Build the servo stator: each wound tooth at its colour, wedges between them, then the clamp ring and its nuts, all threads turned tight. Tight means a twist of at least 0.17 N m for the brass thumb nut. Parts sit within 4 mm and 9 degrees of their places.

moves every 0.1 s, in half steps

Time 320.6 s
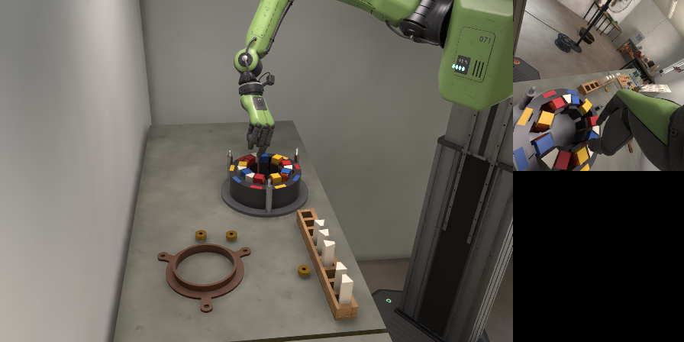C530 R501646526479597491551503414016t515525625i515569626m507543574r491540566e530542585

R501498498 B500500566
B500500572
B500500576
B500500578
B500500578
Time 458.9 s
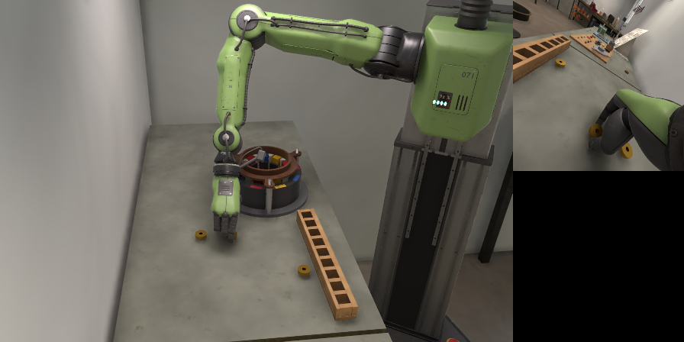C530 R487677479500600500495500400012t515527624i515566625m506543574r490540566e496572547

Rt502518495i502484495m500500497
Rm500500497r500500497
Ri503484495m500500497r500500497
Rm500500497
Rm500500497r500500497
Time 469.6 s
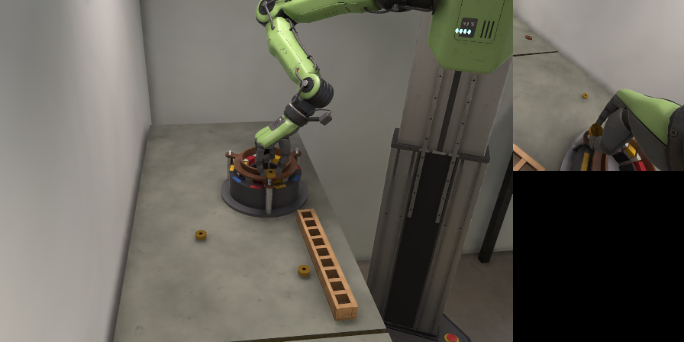C530 R511648504499600498403498476011t515529624i515565625m507545563r490543556e515569575

R500510500e500512500
R500508500e498512499
R500508500e498510499
R503508499e500510500
R502508501e500510500
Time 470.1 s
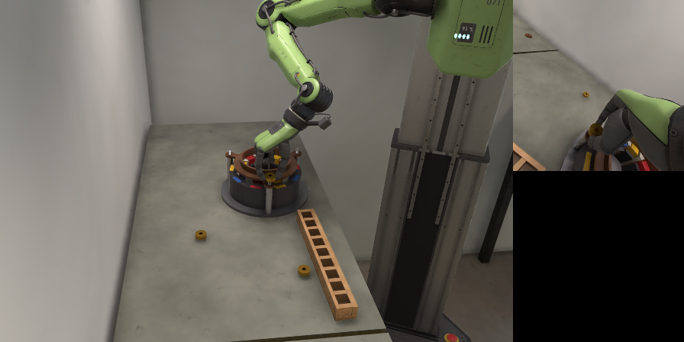C530 R510651504499600498403498476011t517529624i515565625m507545563r490543556e515572575

R502506501e500508500
R503506499e500506500
hold
R501504498t500515496
hold
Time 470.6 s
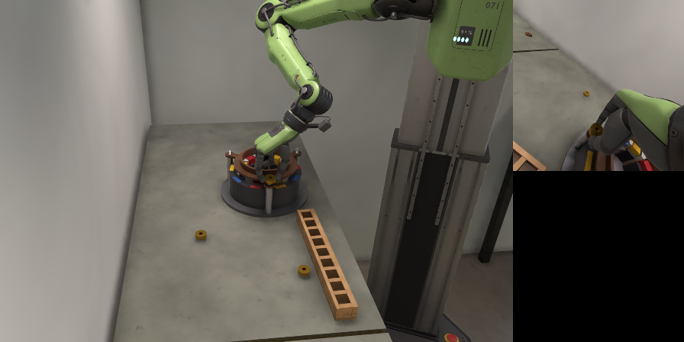C530 R510652504499600498403498476011t516529624i515566625m507545563r490543556e515574575

hold
hold
Rt501512497i502488497m500500501r500500501
Rt500498500i500502500m500500502r500499502
Rt500495500i501505500m500500503
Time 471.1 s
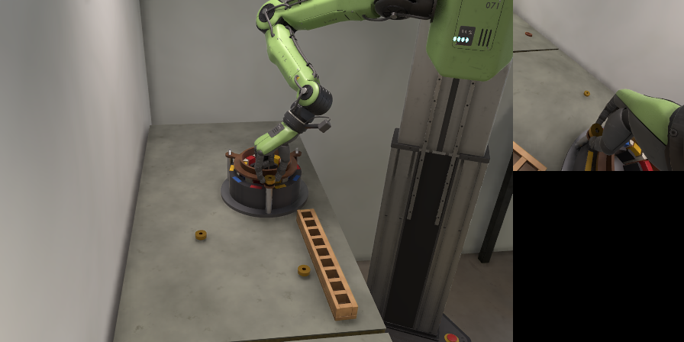C530 R510652503499600498403498476012t515529624i515566625m507545564r490543557e515574576

Rt495496500i506503500m500500503r500499502
Rt489500500i512499500r500500502
Rt484506500i514494500m500500502r500500502
Rt488509500i511492500r500500502
Rt497511500i503491499m500500502
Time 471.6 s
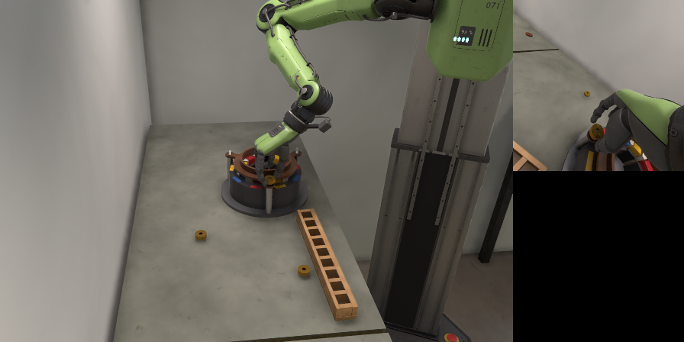C530 R511652503499600498403498476010t500530624i530565625m507544567r490542560e515574576

Rt507514499i495486497
Rt513517497i491483494r500500501
Rt516512499i493487496
Rt515511498
Rt515512497i493488495m500500501
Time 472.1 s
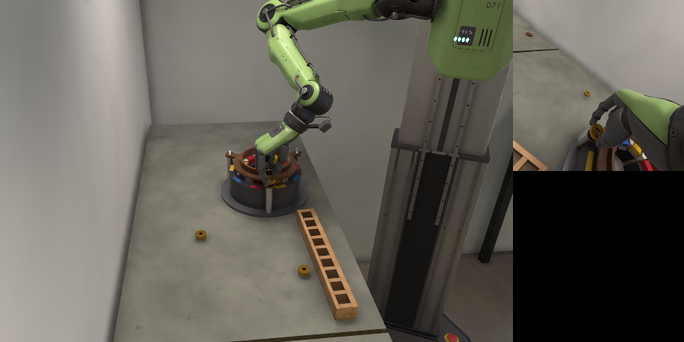C530 R511652503499600498403498476003t503533625i528559625m507545569r490542561e515574576

R500500500t515513496i493487494
Rt514515494i492486493
Rt513517493r500500501
Rt512518493i494484493
Rt511520493i497483494
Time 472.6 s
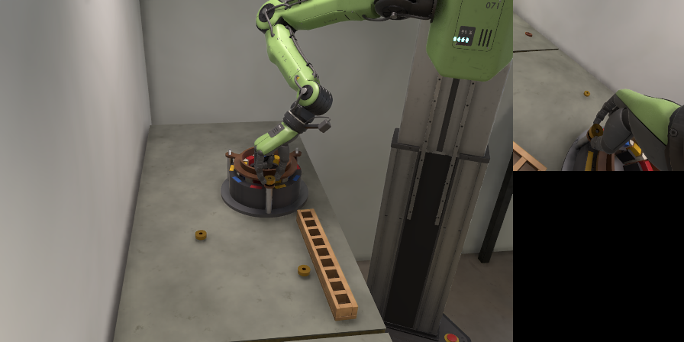C530 R510652503499600498403498476010t513529625i519565625m507545569r490542562e515574575

hold
Rt501500499i498501500
Rt500497499i499504500
Rt499496500i498505500
Rt496497500i502503500
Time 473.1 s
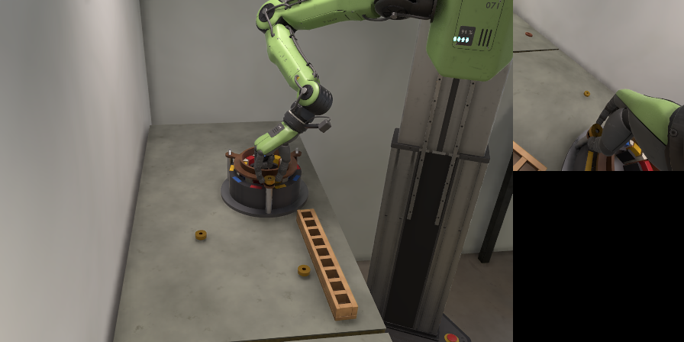C530 R511652503499600498403498476015t517527624i515569625m507545570r490542562e515574575

Rt489499500i509500500
Rt484504500i515495500
Rt484508500i515492500
Rt492509500i508491499
Rt503513499i498488498
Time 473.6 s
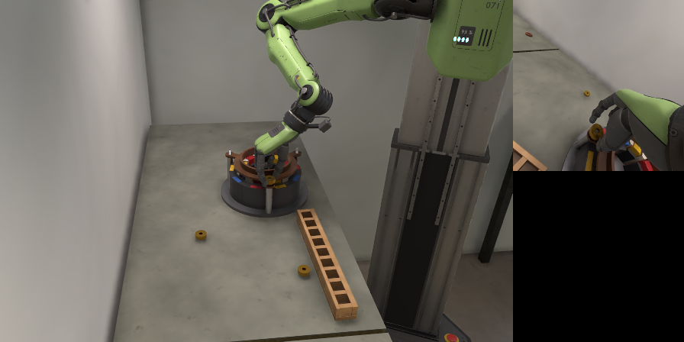C530 R511652503499600498403498476008t499531624i532563625m507545570r490542562e515574575

Rt512516498i492484495
Rt514517497i492484494
Rt515511498i493488495
Rt515511497
Rt515512497i492488495
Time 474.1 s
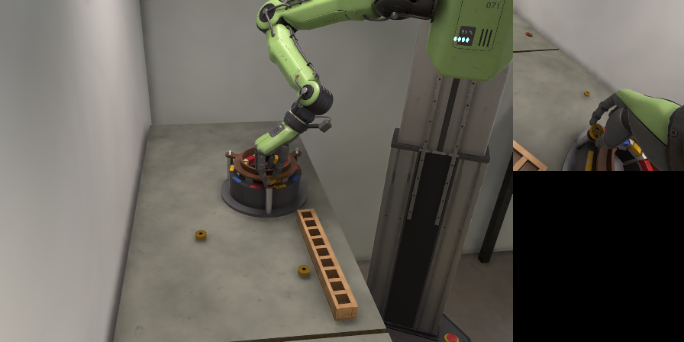C530 R511652503499600498403498476003t503534625i528560625m507545570r490542562e515574576

Rt515514495i493487494
Ri493486494
Rt513518493
Rt511519493i495483494
hold
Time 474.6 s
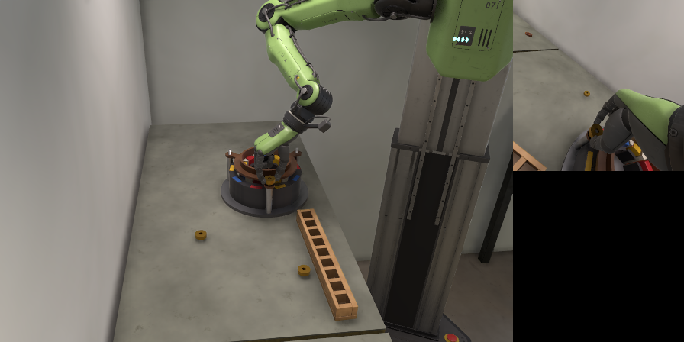C530 R510652503499600498403498476010t514529625i519565626m507545570r490542562e515574575

Rt507520493
Rt500498499i499502500
Rt500495499i500505500
Rt498495500
R502500501t492498500i506502500
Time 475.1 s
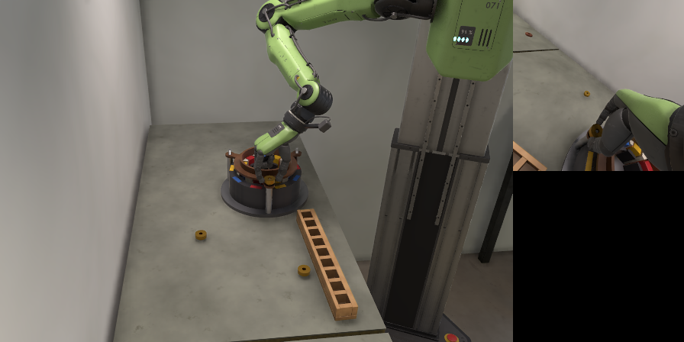C530 R511652503499600498403498476016t517526624i515569625m507545570r490542562e515574575

Rt486502500i513497500
Rt483507500i516493500
Rt488509500i511492500
Rt498511500i502490499
Rt509515498i494485496
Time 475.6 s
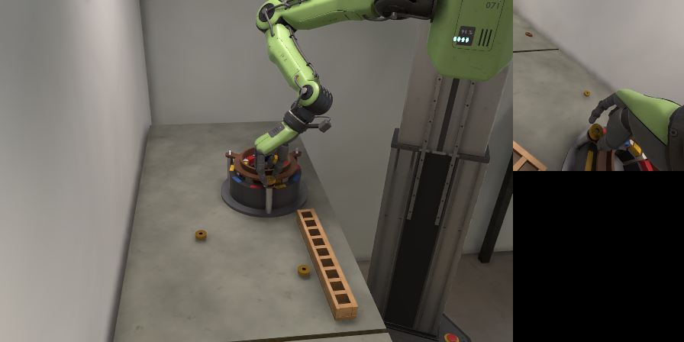C530 R511652503499600498403498476005t499533624i531562626m507545570r490542562e515574575

Rt514517497i491483494
Rt515511498i493487495
Rt515511498
Rt515512497i493487494
Rt515513496
